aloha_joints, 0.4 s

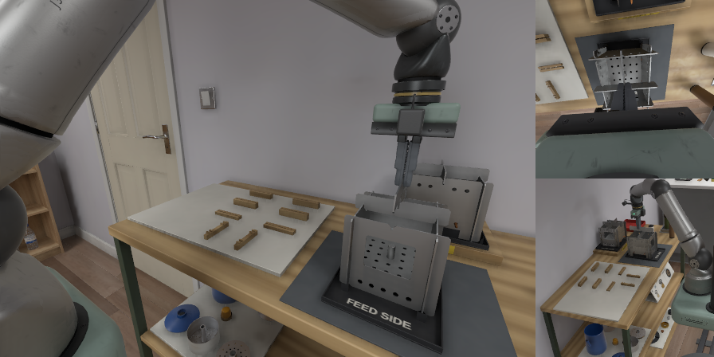R joints 17 32 -30 84 17 68 -48, 487 -345 184, 0 0 -100, -3 -100 0, 1. Torso joints 507. Base. Camera 36 -361 304, 81 52 -29, 54 -84 -2
[0.297, 0.567, -0.532, 1.466, 0.296, 1.194, -0.842, 0.01, 0.507, 0.000, 0.000, 0.000]

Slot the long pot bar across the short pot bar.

[0.294, 0.565, -0.529, 1.499, 0.300, 1.150, -0.845, 0.00, 0.507, 0.000, 0.000, 0.000]
